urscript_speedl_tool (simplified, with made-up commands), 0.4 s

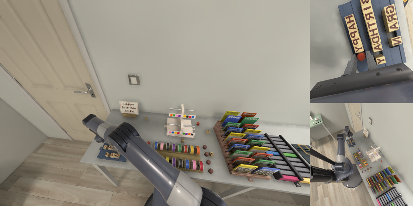R -317 696 389, 28 96 -4, -13 0 -99, 28. Base. Camera 729, 0 65 76, 100 0 0

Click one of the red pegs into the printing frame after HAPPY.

speedl(in_tool([0.003, 0.001, -0.008, 0.00, 0.00, 0.00]), a=5)
rq_move(191)
set_base([0.000, 0.000, 0.000])
